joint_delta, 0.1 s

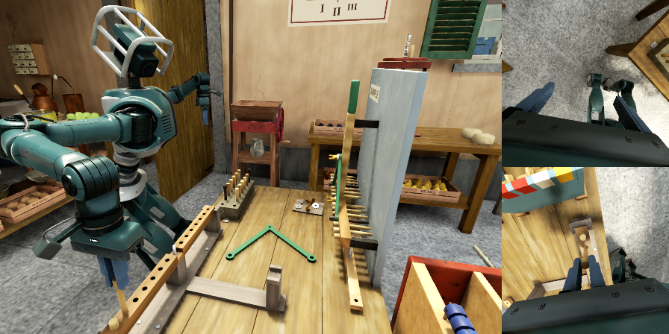R joints 79 131 -86 87 -83 86 -106, 64 -700 199, 0 0 -100, -88 48 0, 14. L joints 93 74 -67 133 110 -108 63, 298 280 294, 0 0 -100, 0 -100 0, 110. Torso joints 352. Base. Camera 223 -1120 571, 21 91 -37, 97 -23 -1

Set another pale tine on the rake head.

R509497464502496470501486 B500500500
